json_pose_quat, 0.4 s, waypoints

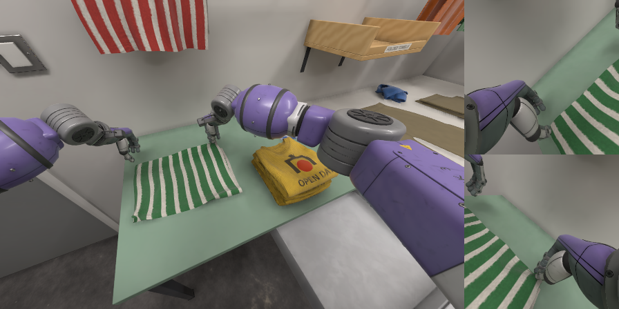R 658 77 862, 0 0 -100, 86 51 0, 0, tips 15 42 125, 22 48 125, 8 50 126, -13 47 122. L 577 349 863, 0 0 -100, -99 -14 0, 32, tips 15 -23 124, 21 -70 125, 4 -69 125, -13 -70 122. Base. Head 0 45. Camera 186 0 1249, 71 0 -71, 0 -100 0
{"right": {"position": [0.658, 0.077, 0.862], "rotation": [0.002, 0.494, 0.869, 0.000], "gripper": 0.000, "thumb": [0.015, 0.042, 0.125], "index": [0.022, 0.048, 0.125], "middle": [0.008, 0.050, 0.126], "ring": [-0.013, 0.047, 0.122]}, "left": {"position": [0.577, 0.349, 0.863], "rotation": [0.001, -0.756, 0.655, -0.001], "gripper": 0.032, "thumb": [0.015, -0.023, 0.124], "index": [0.021, -0.070, 0.125], "middle": [0.004, -0.069, 0.125], "ring": [-0.013, -0.070, 0.122]}, "base": [0.000, 0.000, 0.000], "head": [-0.001, 0.784]}

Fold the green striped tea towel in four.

{"right": {"position": [0.637, 0.054, 0.893], "rotation": [0.002, 0.507, 0.862, 0.000], "thumb": [0.020, 0.077, 0.106], "index": [0.018, 0.028, 0.115], "middle": [0.005, 0.038, 0.119]}, "left": {"index": [0.021, -0.071, 0.125]}}
